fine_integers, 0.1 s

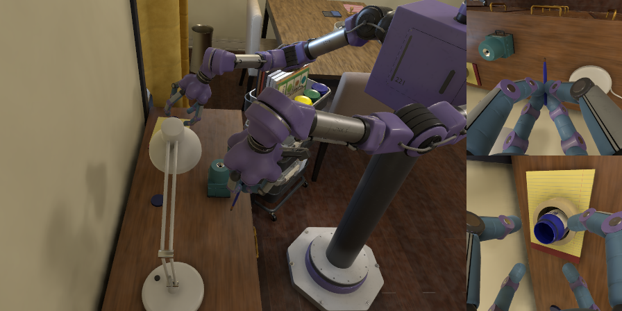R 617 -612 127, 40 -31 -86, -5 93 -35, 93, tips 0 -56 179, 57 0 178, 0 57 179, -57 0 179. L 753 -33 318, -4 -27 -96, -28 93 -25, 2, tips 0 13 179, 11 0 178, 0 -8 179, -10 0 179. Camera 1130 386 926, -47 -57 -68, -82 57 8
61735,-61164,12666,-1730,26997,-4798,9339,0,-5647,17871,5703,-44,17845,-11,5652,17892,-5665,-9,17882,75259,-3307,31796,4129,-30052,4082,181,0,1330,17889,1134,12,17822,40,-811,17904,-1036,20,17948

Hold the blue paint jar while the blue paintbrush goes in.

61822,-61218,11088,-1739,27003,-4799,9386,0,-5646,17857,5631,-44,17827,-10,5696,17879,-5610,-8,17870,75262,-3294,31802,4131,-30053,4083,0,0,316,17294,320,308,17324,-227,261,17287,250,306,17163
